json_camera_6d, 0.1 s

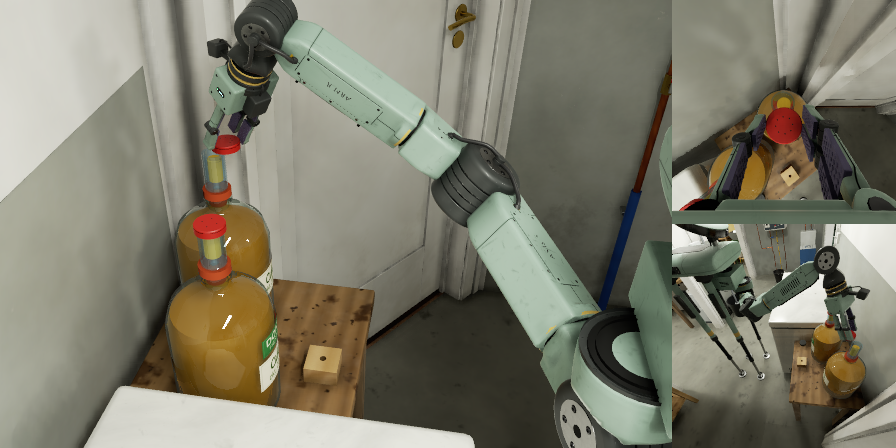R -179 -147 1121, -35 50 79, 72 -39 57, 46. Base. Camera 945, 0 -82 -57
{"arm": {"position": [-0.179, -0.147, 1.121], "rotation": [-0.595, -0.772, 0.226, 0.724, -0.392, 0.567], "gripper": 0.046}, "base": [0.000, 0.000, 0.000]}

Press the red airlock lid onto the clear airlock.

{"arm": {"position": [-0.186, -0.150, 1.126], "rotation": [-0.590, -0.777, 0.217, 0.724, -0.391, 0.569], "gripper": 0.037}, "base": [0.000, 0.000, 0.000]}
